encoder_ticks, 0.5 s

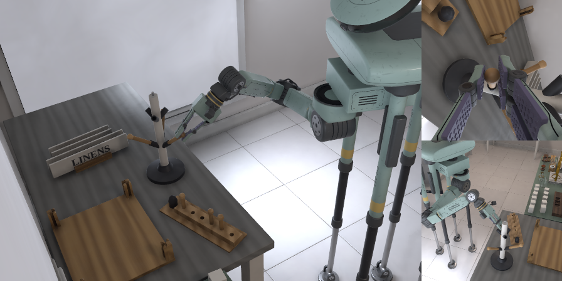R joints 84 73 -61 134 -107 80 -43, 701 -104 206, 74 18 -65, 67 -17 72, 17. Torso joints 606. Base. Camera 683 1168 1101, -5 -81 -59, -99 11 -7
3008,2883,1359,3570,827,2953,1560,17,606,0,0,2048

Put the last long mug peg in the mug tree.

3008,2880,1354,3565,823,2950,1555,14,606,0,0,2048
